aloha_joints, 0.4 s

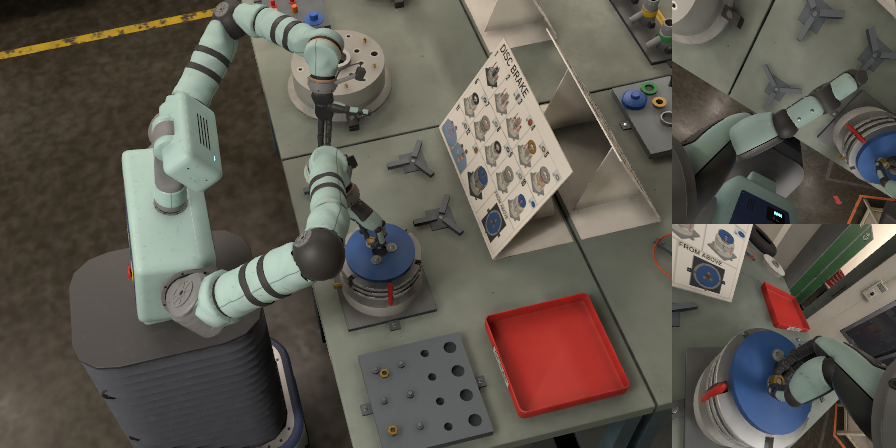R joints 137 49 -102 115 -122 116 -81, 459 -105 1030, 0 0 -100, 61 -79 0, 11, tips 13 27 104, 18 50 104, 3 52 104. L joints 113 78 -74 109 -71 100 -69, 419 113 1112, -21 -89 -41, 9 -44 89, 71, tips 101 -4 42, 19 -89 104, 4 -85 108. Torso joints 182. Base. Camera 246 -1159 2545, 8 59 -80, 97 -23 -7
[1.969, 1.363, -1.291, 1.894, -1.244, 1.741, -1.207, 0.88, 0.101, -0.004, 0.042, 0.019, -0.089, 0.104, 0.004, -0.085, 0.108, 2.392, 0.858, -1.785, 2.013, -2.129, 2.030, -1.413, 0.14, 0.013, 0.027, 0.104, 0.018, 0.050, 0.104, 0.003, 0.052, 0.104, 0.182, 0.000, 0.000, 0.000]

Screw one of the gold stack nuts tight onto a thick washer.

[1.970, 1.364, -1.290, 1.897, -1.243, 1.740, -1.205, 0.89, 0.101, -0.004, 0.042, 0.019, -0.090, 0.104, 0.004, -0.086, 0.107, 2.347, 0.701, -1.847, 1.639, -1.924, 2.395, -1.030, 0.00, 0.014, 0.039, 0.101, 0.017, 0.043, 0.103, 0.003, 0.049, 0.103, 0.182, 0.000, 0.000, 0.000]
